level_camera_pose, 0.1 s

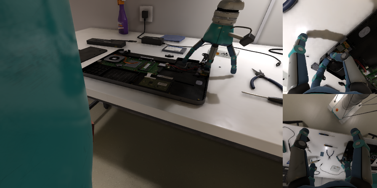R 284 -105 100, 0 100 0, -50 0 87, 126, tips 0 -73 123, 72 0 123, 0 72 123, -72 0 123. L 217 192 438, -5 100 3, -42 1 -91, 7, tips 0 10 123, 75 0 122, 0 -10 123, -75 0 122. Camera 211, 0 57 82, 100 0 0
R571474275500600500450500587126t500500500i500500500m500500500r500500500 L554548359495600503458501409007t500500500i500500500m500500500r500500500

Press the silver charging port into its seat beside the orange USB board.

L554548360495600503458501409009t500501500m500498501
